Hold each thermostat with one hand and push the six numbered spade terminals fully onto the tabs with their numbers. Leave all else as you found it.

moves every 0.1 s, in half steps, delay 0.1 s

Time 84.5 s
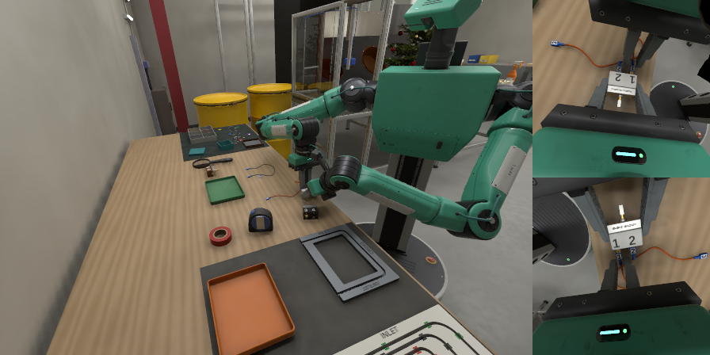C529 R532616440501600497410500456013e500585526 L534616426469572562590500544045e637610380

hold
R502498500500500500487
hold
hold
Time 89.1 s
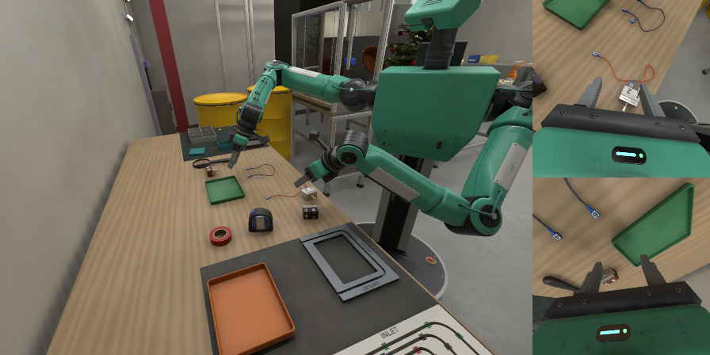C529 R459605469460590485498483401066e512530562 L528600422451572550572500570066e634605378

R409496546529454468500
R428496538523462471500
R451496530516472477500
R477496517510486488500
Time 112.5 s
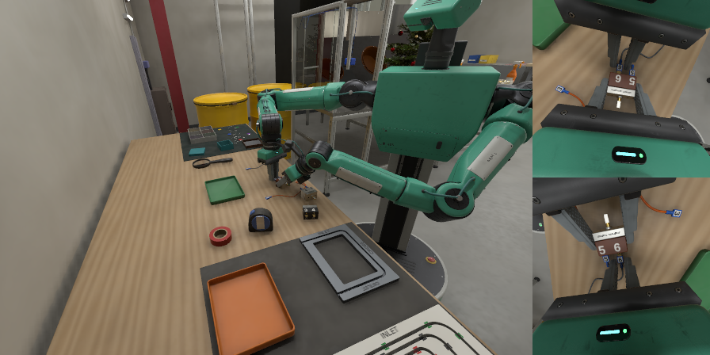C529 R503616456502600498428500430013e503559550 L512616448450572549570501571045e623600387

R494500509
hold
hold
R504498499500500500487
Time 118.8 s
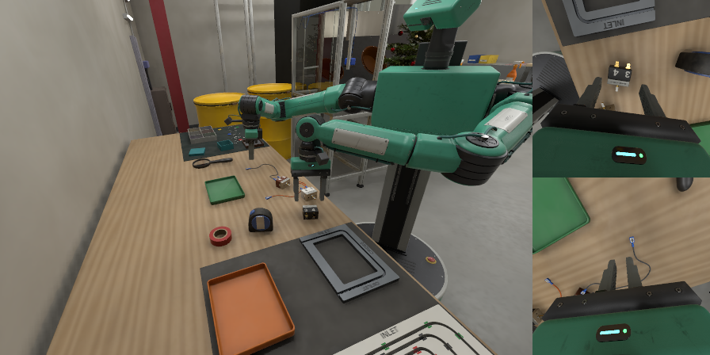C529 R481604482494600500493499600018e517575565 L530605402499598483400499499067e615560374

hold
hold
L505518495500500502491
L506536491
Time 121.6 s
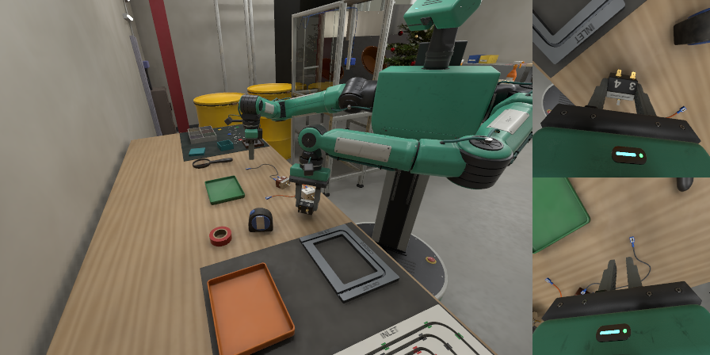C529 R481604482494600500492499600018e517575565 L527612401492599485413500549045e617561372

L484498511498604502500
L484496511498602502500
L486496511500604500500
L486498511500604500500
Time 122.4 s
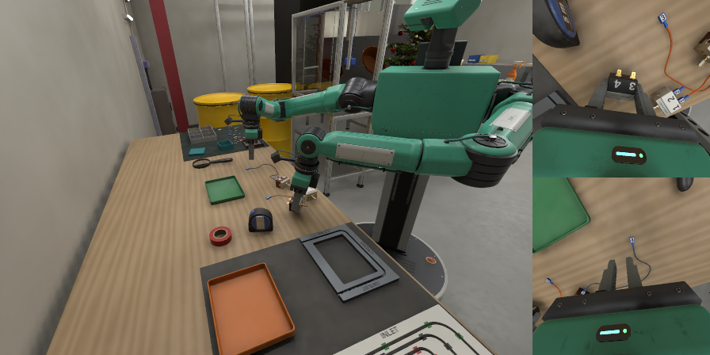C529 R481604482494600500492499600018e517575565 L520612406484598507542500591045e617560371

L495516505500552502500e487512519
L498520502500526502500
L502518500
L504510501498502500500
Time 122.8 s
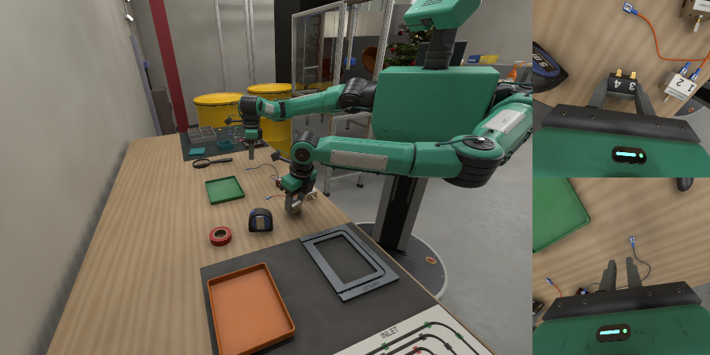C529 R481604482494600500492499600018e517575565 L518615407488598513575500567045e615563375

L504502501498500500518
hold
L502500500500500500500
hold
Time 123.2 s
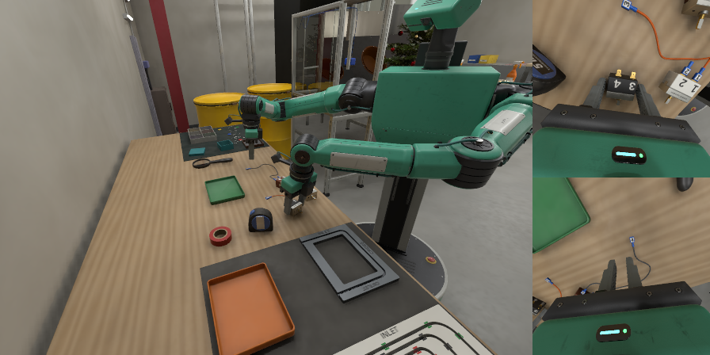C529 R481604482494600500492499600018e517575565 L519617407488598513575500566063e615563375

hold
hold
hold
hold
Re501514496
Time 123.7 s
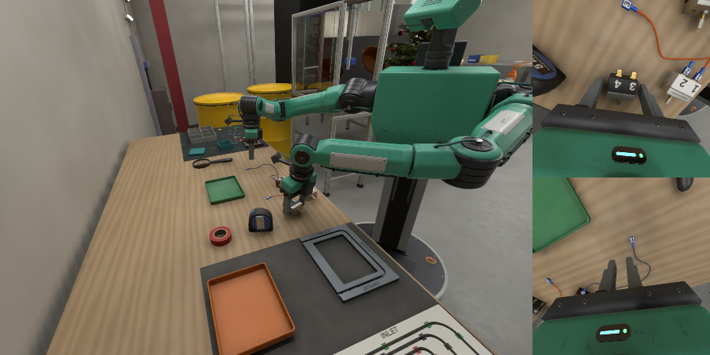C529 R481604482494600500492499600018e517575565 L518617407488598513575500566063e615563375

Re502530489
Re501536484
R502498502e503540483
Re501530485
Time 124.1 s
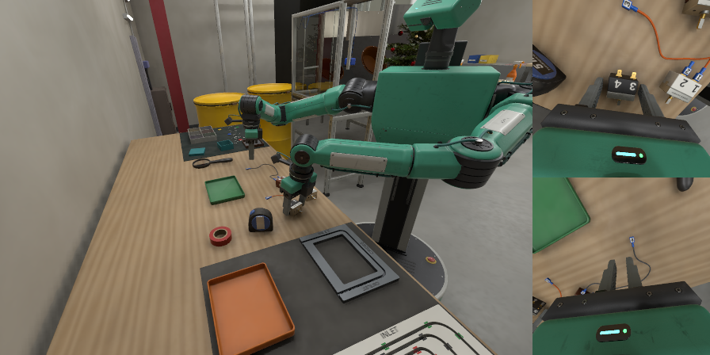C529 R481604482494600500492500600018e517580563 L518617407488598513575500566063e615563375

hold
hold
hold
R503500483493496516500e504488511 L504472499505500505503
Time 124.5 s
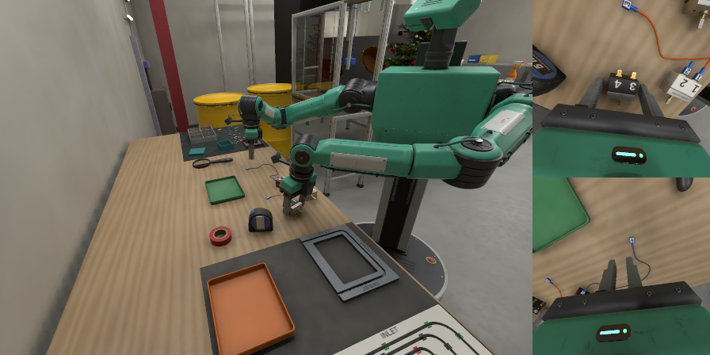C529 R481604482494600500492499600018e517584561 L518617407488598513575500566063e615563375

R505502462486492531500e508476523 L506444499512500512500
R508502444480490546500e511478524 L509422496525500522500
R509502427476486557500e511494514 L511422496536500530500
R514504412479482559500 L511448492544500536500
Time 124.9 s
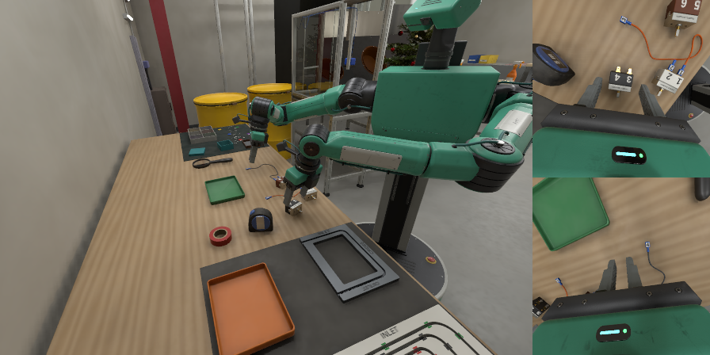C529 R482605473470595489486507599018e519581565 L519605406477594525575501566066e619562369

R519504405483482552500 L511480492546500538500
R518504423491486530500 L509504492534500528500
R515504450498490511500 L506510497517500515500
R512504467500492502500 L503510504508500509500
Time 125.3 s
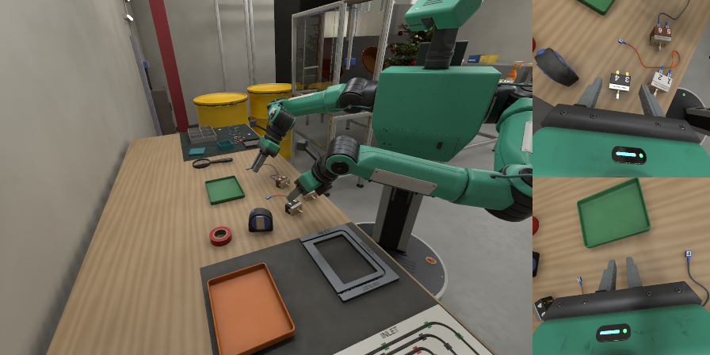C529 R485606456446581476472509596018e514574562 L521602404458577547575500566066e633575359

R512504469502492502500 L505510503507500507500
R512502467504492501500 L506510499507500505500
R512500467504494499500e456320439 L506510497507500505500
R516506464508492490500e464302407 L504508499
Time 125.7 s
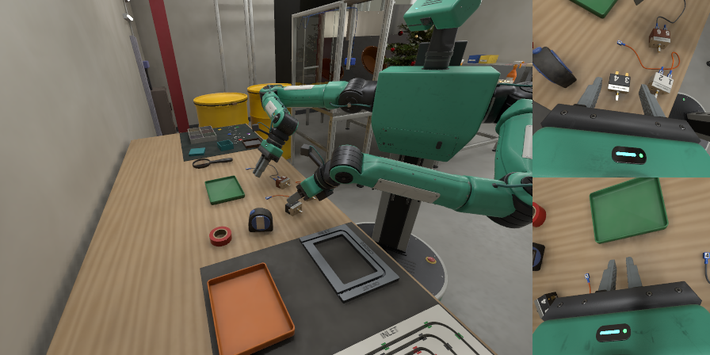C529 R487608449446581475467507594018e506555556 L521604405455573551575500566066e636580359

R524512453516490479500e471328381
R530514441523488469500e478374372 L502498500500500502500
R533514437527486458500
R535514438529486448500
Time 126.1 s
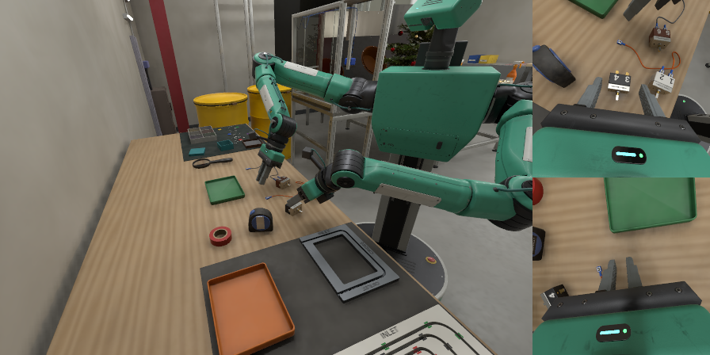C529 R491611439461591483461501592018e499520533 L521605404454572552575500566066e637582359

R533508447525488450500
R525504461517490460500 L502498502
R516500479510494476500
hold
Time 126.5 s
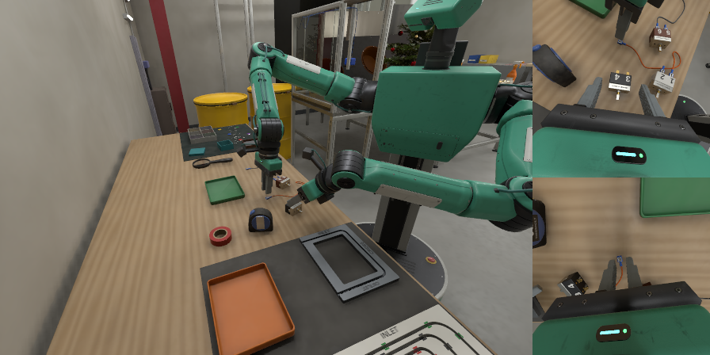C529 R496613429493600497454499589018e498511512 L521605404453572552575500566066e637582359

hold
hold
R509518506500502500500 L494514509500500500492
R514536510500504500500 L485530517
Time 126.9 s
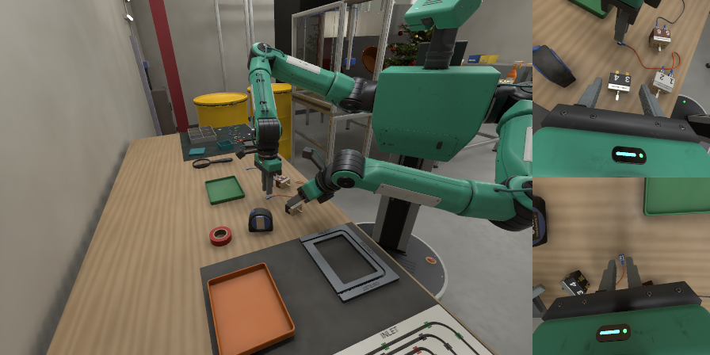C529 R497613429495600498454499589018e498511511 L521605404453572552575501566066e637582359

R512538508500504500500 L487538517
R507526503 L496534509
R504514501 L502528502
L504522499
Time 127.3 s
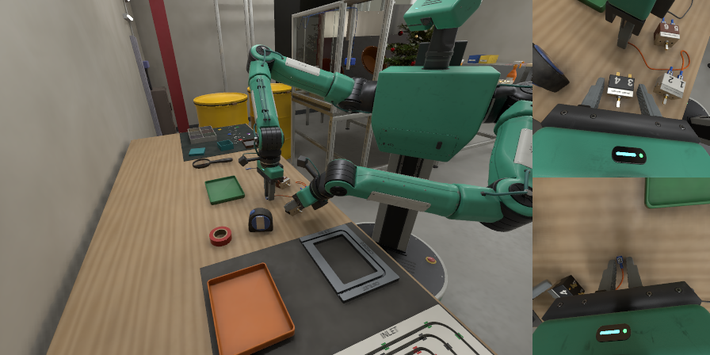C529 R498620430495600498456499590019e497513509 L518613407454572552575500566058e635585362

L502514500
hold
hold
R504504501500500498482 L502498500500500500474
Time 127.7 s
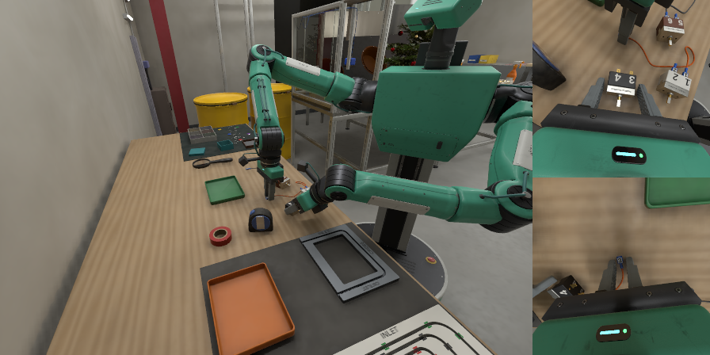C529 R498620430494600498456499590018e497513508 L519616407454572552575500566058e635586363

hold
hold
R504504499 L502496500
hold
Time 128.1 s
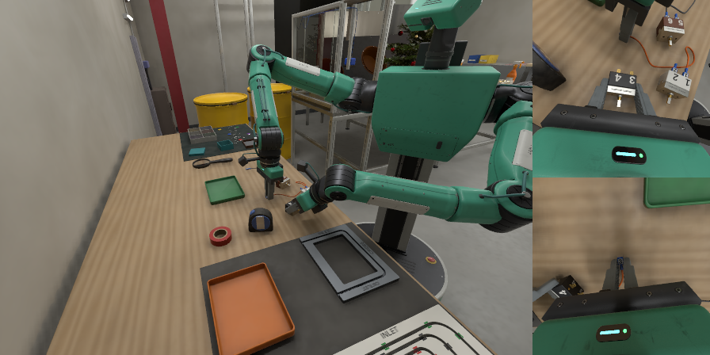C529 R498620430495600499456499590010e497513508 L518616407454572552575500566045e635586363

R504504499498500500500
hold
hold
R504486497498496500500
R506468497498488500500
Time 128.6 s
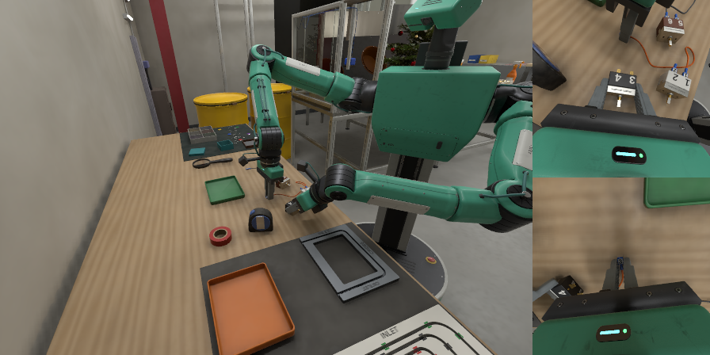C529 R498620430495600499456499590010e497513508 L518616407454572552575500566045e635586363

R510460498500466500500
R516466497500440500500
R519480494500418502500 L504498501
R521492492500406502500
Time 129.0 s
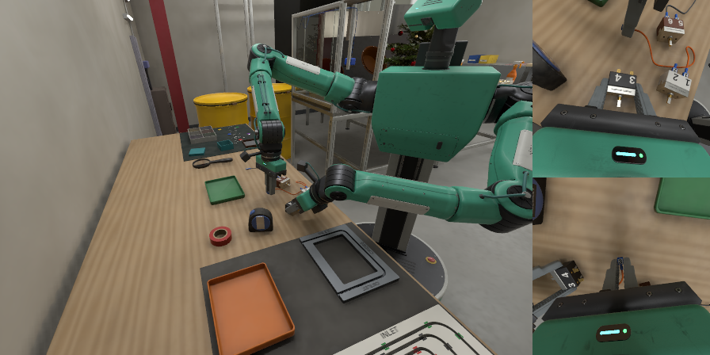C529 R500614429496600497435500576009e497512512 L518616407454572552575500566045e635586363

R523496492500402502500e493516497
R523496494500400502500e493518497
R523496494500398502500e495514495
R523496494500400500500
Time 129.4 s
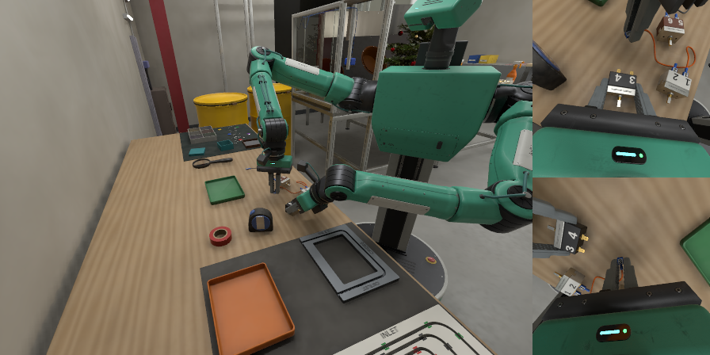C529 R504613427498600495401499516009e497514513 L518616407454572552575500566045e635586363

R525498491500404500500
R525500491500412502500
R526504485500434502500 L502498502
R525510481500460500500
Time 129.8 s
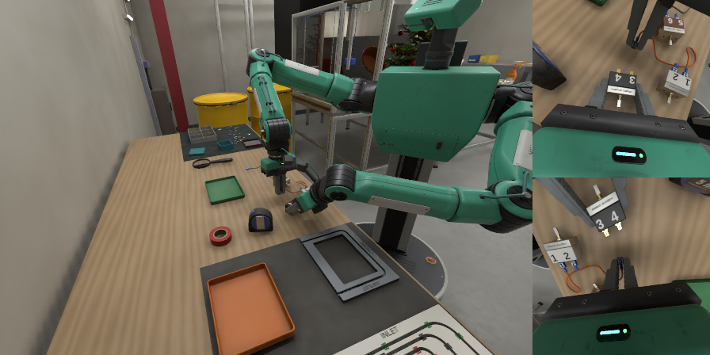C529 R509613426502600496414500449009e496516511 L518616407454572552575500566045e635586363

R521510482500482500500
R518510486
R511504492
R506500497498500500500
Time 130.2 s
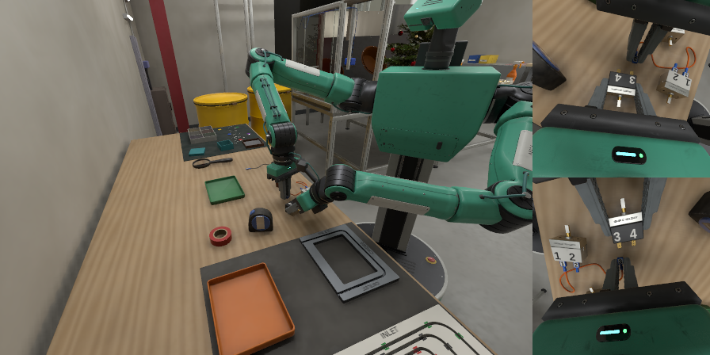C529 R513615422503600497425500434009e496515504 L518616407454572552575500566045e635586363

hold
hold
R504498497500496500500
R504500491502492502500e503488475
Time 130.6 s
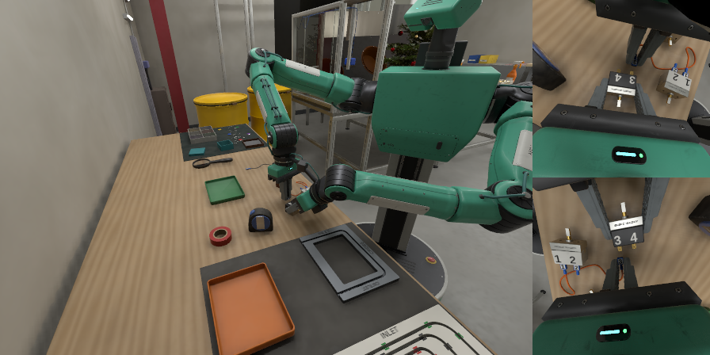C529 R513616422503600496425499434009e496515504 L518616407454572552575500566045e635586363

R504500491e507484470
R507498493e506484477
R507498495e503490485
R509498494
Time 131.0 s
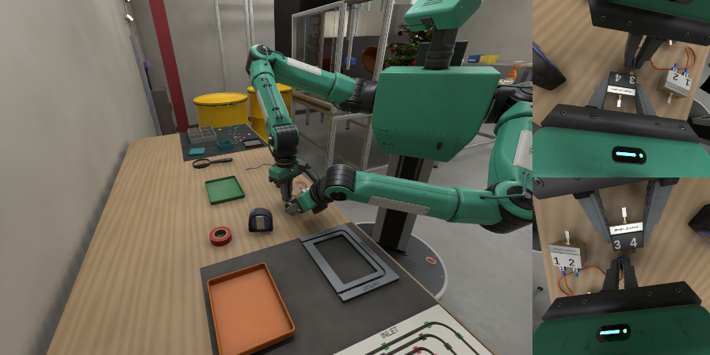C529 R513616420502600497427500431009e497513500 L519616407454572552575500566045e635587363

R509498494498500498500 L500498502
R509496494495500497500 L499496504
R509496494495500497500 L496496509
R511496494495500497500
